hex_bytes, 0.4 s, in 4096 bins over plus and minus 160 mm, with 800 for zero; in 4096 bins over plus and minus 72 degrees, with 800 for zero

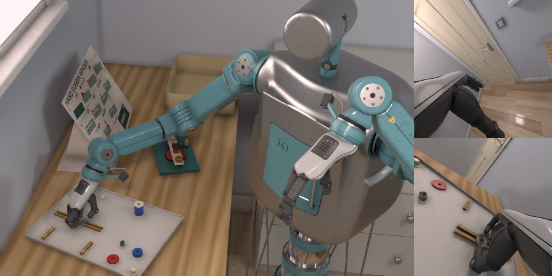R -307 1179 1309, 0 100 -1, -62 0 -79, 23, tips 17 21 107, 17 73 108, 6 44 74. L 215 684 839, 0 100 0, 76 0 65, 96, tips 15 12 123, 21 -106 124, 4 -106 125. Base. Camera 1188, 3 55 83, 100 -5 0

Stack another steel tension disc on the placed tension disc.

7FC80180C800800800D618018428008007C17F6800800800800800800800800800000800800800800800800800800800800800800
